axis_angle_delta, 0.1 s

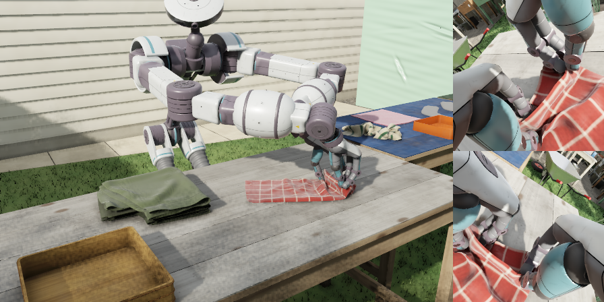R 904 127 853, 0 -1 -100, 10 99 -1, 0, tips 22 57 152, 30 74 153, 6 59 152. L 793 168 819, 1 1 -100, -64 -77 -1, 12, tips 22 -44 151, 29 -75 153, 6 -79 153. Base. Camera 1739 -795 1383, -81 48 -33, 51 86 -2

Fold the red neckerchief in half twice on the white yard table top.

right position: 0.1 0.0 -0.1; rotation: 0.13 0.99 -0.08 0.1; thumb: 0.3 2.6 -1.3; index: -0.1 -1.6 -0.6; middle: 0.0 -0.5 -0.3
left position: -0.2 -0.1 -0.6; rotation: -0.10 0.98 -0.15 0.2; gripper: 0.0; thumb: 0.2 -1.6 -0.6; index: 0.0 1.2 -0.4; middle: 0.0 0.7 -0.2
base: 0.0 0.0 0.0
